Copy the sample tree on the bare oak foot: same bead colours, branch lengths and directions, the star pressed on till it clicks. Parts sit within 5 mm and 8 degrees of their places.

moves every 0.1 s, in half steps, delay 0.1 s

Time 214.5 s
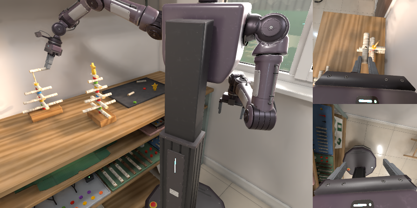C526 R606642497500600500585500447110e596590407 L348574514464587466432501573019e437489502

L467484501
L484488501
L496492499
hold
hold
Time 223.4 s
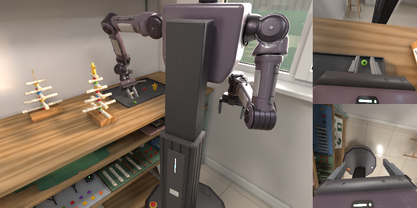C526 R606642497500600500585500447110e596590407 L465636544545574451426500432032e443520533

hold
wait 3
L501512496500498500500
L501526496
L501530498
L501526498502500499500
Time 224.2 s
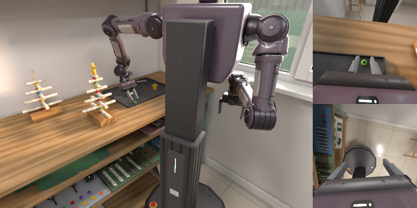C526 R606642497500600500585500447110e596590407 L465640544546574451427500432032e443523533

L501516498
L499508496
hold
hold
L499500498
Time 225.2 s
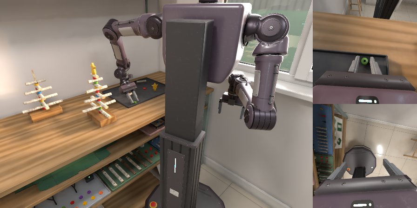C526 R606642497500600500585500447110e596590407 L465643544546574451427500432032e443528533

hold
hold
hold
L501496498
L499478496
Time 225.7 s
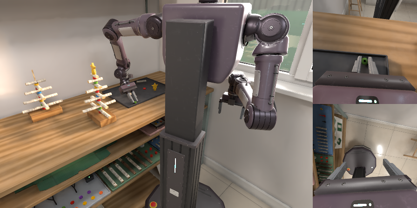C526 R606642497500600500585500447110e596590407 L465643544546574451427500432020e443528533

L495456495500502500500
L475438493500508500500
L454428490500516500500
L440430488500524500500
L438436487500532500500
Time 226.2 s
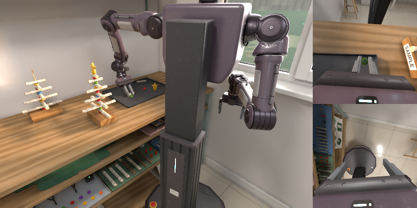C526 R606642497500600500585500447110e596590407 L457629543541575448421500438020e442517532

L437440485500536500500
L437442483498538501500e506480507
L436446481498538501500e512470511
L434450481498536501500e520462519
L435454483500536500500e524454520
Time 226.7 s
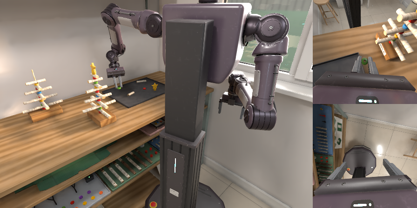C526 R606642497500600500585500447110e596590407 L439614540522574437405500468020e444509534

L434456481500538500500e531448522
L432456482500538500500e538444523
L430456482500536500500e534452517
L430458482501536502500e525460507
L430460480501536502500
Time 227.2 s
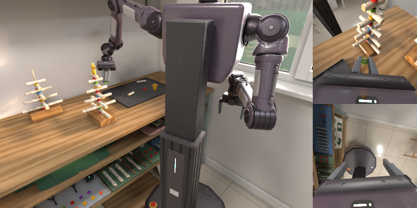C526 R606643497500600500585500447110e596590407 L420602536499574433400500502020e452495539

L430460480500536500500
L428460481500536500500
L426462480501536502500
L426464480501536502500
L426464480500536500500
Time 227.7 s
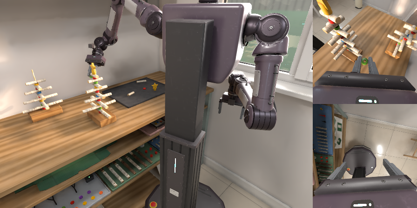C526 R606642497500600500585500447110e596590407 L398591531474574438408500539020e457484537

L426466480500538500500
L423466478500538500500
L423466476500536500500
L423468476502536501500
L420468475502536501500
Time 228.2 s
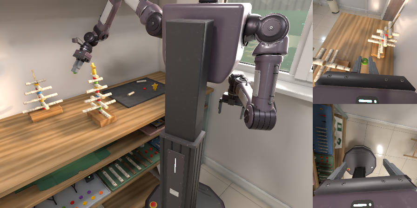C526 R606642497500600500585500447110e596590407 L377582525454574451427500569020e459478533

L420468473500536500500
L416468474500536500500e493496490
L413470473501536502500
L412472469501538502500
L412474467502536499500
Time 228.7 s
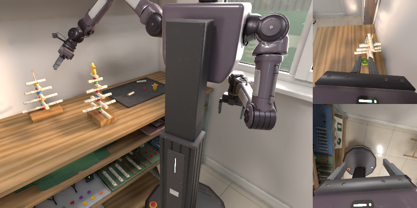C526 R606642497500600500585500447110e596590407 L353575518440574469455500589020e455477529

L415476466502532499500
L434482471500522500500
L452488478500514500500
L471492487
L485494492
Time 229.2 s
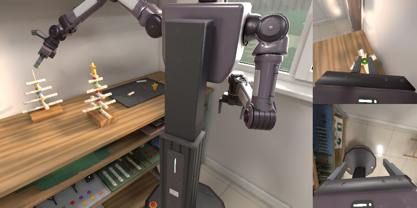C526 R606642497500600500585500447110e596590407 L336571512436575481472500596020e448481523

hold
hold
hold
hold
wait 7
L489500497
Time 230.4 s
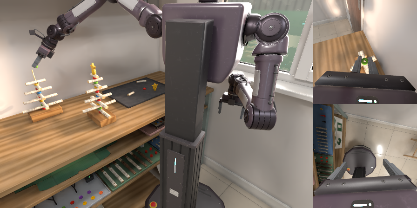C526 R606642497500600500585500447110e596590407 L336570512436574481472500596020e448482523

L474500495
L472504496
L480506495
L491506496501500502500
L499508496
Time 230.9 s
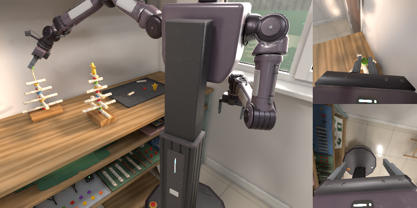C526 R606642497500600500585500447110e596590407 L330572511436574481472500596020e444487522

L503512497
L501518498
L502536499
L502552499
L501544498
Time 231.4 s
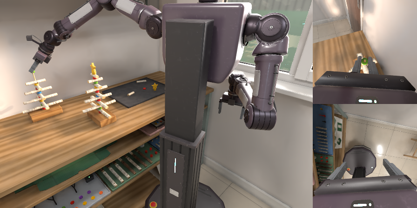C526 R606642497500600500585500447110e596590407 L330580511436574481472500596020e442492523

L501530498
L501526498
L503528497
L501522498
L500510500
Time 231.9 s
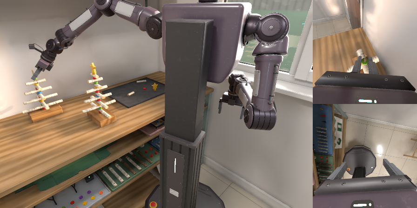C526 R606642497500600500585500447110e596590407 L330588511436574481472500596020e441496523

L502502499
hold
hold
hold
L501500498500500500512
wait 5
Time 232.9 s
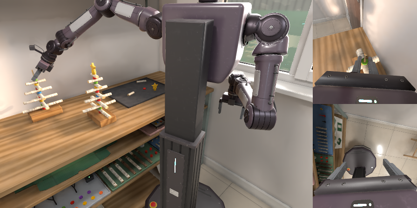C526 R606642497500600500585500447110e596590407 L330589511435574481472500596020e440498523

hold
hold
L510490499
L526478503
L545464510
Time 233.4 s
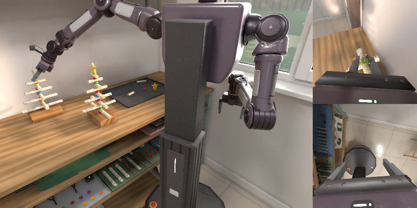C526 R606642497500600500585500447110e596590407 L331588511436574481472500596032e442494523

L566454519
L580458531
L585474542
L583498551501496498500
L576524555503490495500e524488520
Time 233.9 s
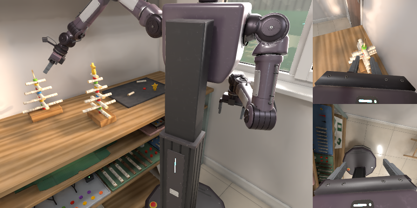C526 R607642497500600500585500447110e596590407 L350580520435574481472500596032e453477525

L568544557502486493500
L560558558502484491500
L551564556504482491500
L544570554504480491500
L540576553505480490500
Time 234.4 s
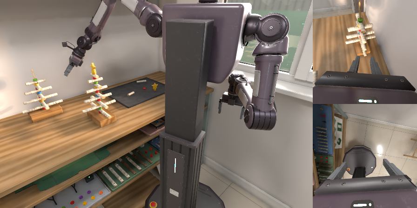C526 R606642497500600500585500447110e596590407 L367594536444579474458500591032e451484531

L538580552506480492500
L533582551504482493500
L531582549504482493500
L526582547506484492500
L523580545507486494500
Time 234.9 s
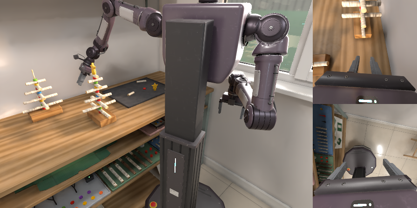C526 R606642497500600500585500447110e596590407 L376614550455583469444500583032e446502534

L519570536505488496500
L513552523503490497500
L510534514501494498500
L510520505
L505508503
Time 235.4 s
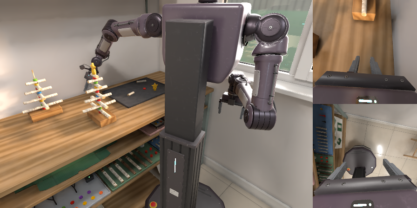C526 R606642497500600500585500447110e596590407 L380632559462587467435501576032e443530532

L501500498
hold
hold
hold
hold
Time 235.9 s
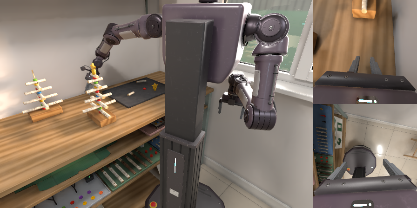C526 R606642497500600500585500447110e596590407 L381633560462586467435500576032e444533532

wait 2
L503494495
hold
L501496496
hold
B501500499
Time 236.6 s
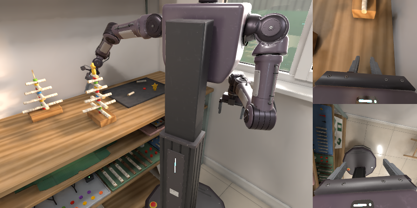C526 R606642497500600500585500447110e596590407 L381633560462587467435500576032e444532532

B505500491
B512499477
B521498461
B528498448
B533497438
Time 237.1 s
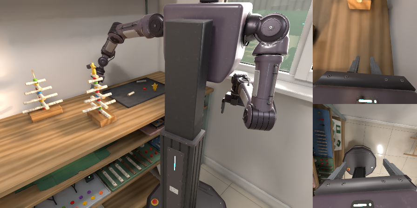C526 R614642496500600500580500440110e596590408 L394633578460587471442500582032e459532549

B536496433
B537496432
B535497434
B531497441
B526497452
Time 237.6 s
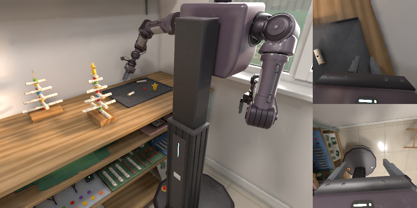C526 R638643492500600500562500422110e598590411 L446633627453586482465500593032e500532581

B518498466
B509499482
L496498493
hold
hold
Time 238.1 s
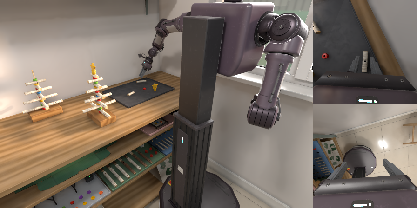C526 R646642489500600500555500417110e599590411 L466633639452586486473500596032e512532588

hold
hold
hold
hold
hold
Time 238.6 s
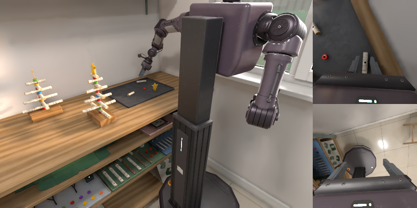C526 R646643489500600500555500417110e599590411 L466633639452586486473500596032e512532588

hold
hold
hold
hold
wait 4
L504514501502498499500
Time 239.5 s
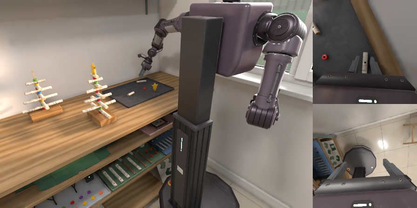C526 R646642489500600500555500417110e599590411 L466633639452586486473500596032e512532588

L507530504502496499500
L508532500
L505522496
L501520489498500501500
L499520488
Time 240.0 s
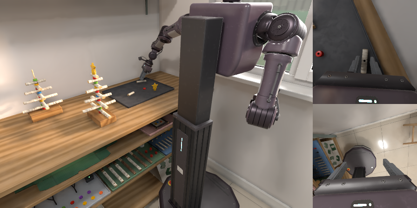C526 R646642489500600500555500417110e599590411 L467639640452587486471500596032e518543588

L504512499502500499500e543528506
L502506506e526514505
L502504501
hold
L498498492
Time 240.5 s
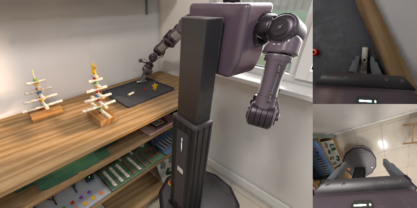C526 R646643489500600500555500417110e599590411 L468644641453587486471500596032e526549589

hold
hold
hold
hold
L500498492
hold
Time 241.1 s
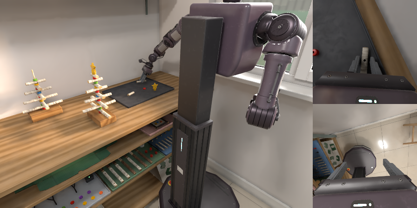C526 R646642489500600500555500417110e599590411 L467644640452587486471500596032e526549589

hold
hold
L500496494500500500469
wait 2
L501496496
hold
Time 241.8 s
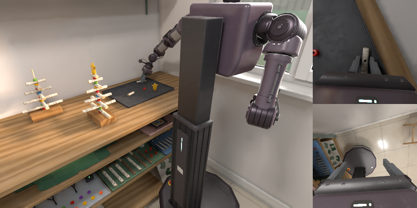C526 R646642489500600500555500417110e599590411 L467644640452587485471500596020e526549589

hold
L499494490e485488500
L499476490e457454502
L498454492
L499436488
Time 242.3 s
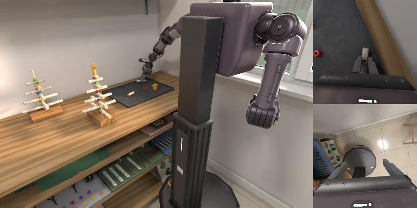C526 R645642489500600500555500417110e599590411 L467639640452587485471500596019e517540589

L500428479
L501420473500502500500
L499412469500508500500
L495402466499514498500
L486398466498524499500
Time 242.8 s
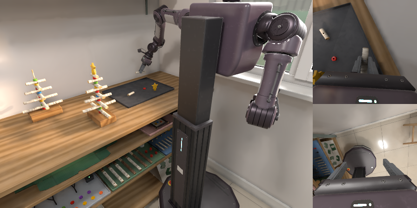C526 R646643489500600500555500417110e599590411 L466617634451586489477499597019e510505587

L479402469498532499500
L473414472499536498500
L471426479500536500500e512420461
L470438484500536500500e513436465
L470444488500536500500
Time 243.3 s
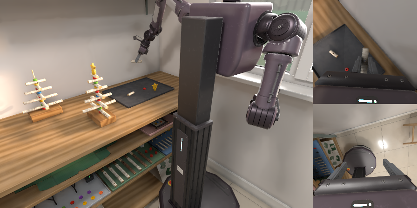C526 R645642489500600500555500417110e599590411 L459595628450587504509500600019e513479576

L468452490500538500500
L468458490500538500500
L467462493500536500500
L467466495502536499500
L468470497502536499500
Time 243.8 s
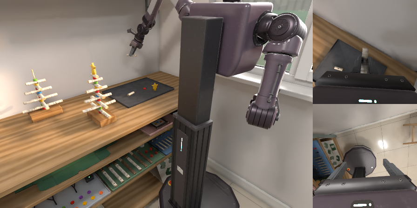C526 R646642489500600500555500417110e599590411 L450584626455587522543500590019e513469567

L470476496500534500500
L477482498500526500500
L483488499500520500500
L489490499500512500500
L495494497500506500500
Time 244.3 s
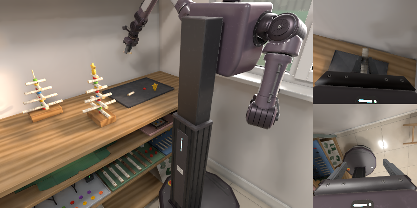C526 R645642489500600500555500417110e599590411 L445580626461587531563500578019e511468564

L497496497
hold
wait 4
L500500500
L501500502
hold
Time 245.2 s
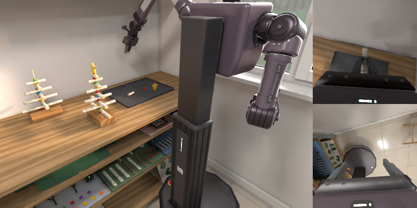C526 R645642489500600500555500417110e599590411 L444579627461587531563500577019e511468564

hold
hold
B498500505
B493501516
B486502531
B479502544
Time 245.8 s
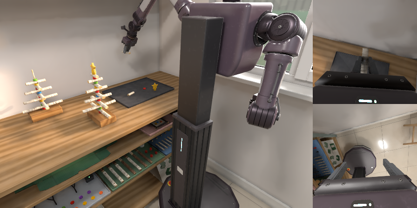C526 R645643490500600500557500418110e599590411 L441579624460587530562501579019e508468562

B474502555
B470502564
B468503570
B467503572
B467502571
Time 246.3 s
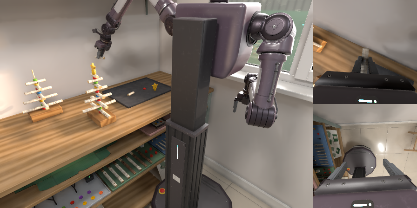C526 R625642498500600500573500432110e598590412 L397580585455587521543500590019e477468540

B469502568
B472502562
B477502552
B482501540
B488501526
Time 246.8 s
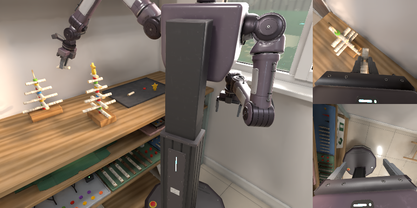C526 R601642502500600500588500453110e597590413 L358580527451587509519500598019e446468503

B495501512
hold
hold
hold
L501498496
